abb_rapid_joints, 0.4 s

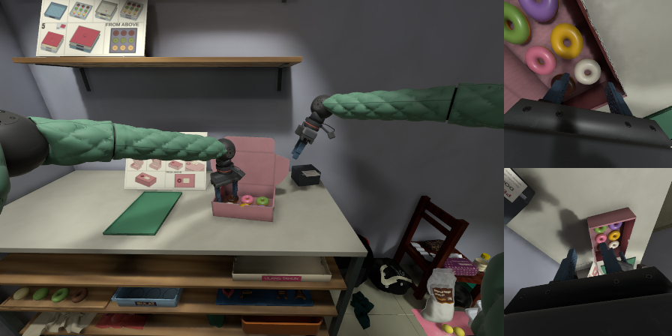R joints -33 116 33 98 128 -66 -42, 761 -497 229, 18 37 -91, -86 51 3, 44. L joints 107 4 -112 81 111 -73 84, 798 -201 66, 0 0 -100, -24 97 0, 66. Torso joints 546. Base. Camera 148 -43 508, 84 -35 -42, -39 -92 0
T_ROB_R: MoveAbsJ [-32.8,116.2,33.0,98.4,128.0,-66.4,-41.9], vmax, fine, tool0;
T_ROB_R: g_MoveTo 43.9;
T_ROB_L: MoveAbsJ [107.4,4.0,-112.3,80.7,111.2,-72.6,84.3], vmax, fine, tool0;
T_ROB_L: g_MoveTo 66.4;
Set_torso [546.2];
Set_base [0.0,0.0,0.0];

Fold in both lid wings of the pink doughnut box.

T_ROB_R: MoveAbsJ [-32.8,116.3,33.0,98.3,128.0,-66.5,-41.9], vmax, fine, tool0;
T_ROB_L: MoveAbsJ [108.6,8.8,-108.5,82.1,110.1,-72.9,62.9], vmax, fine, tool0;
Set_torso [545.0];
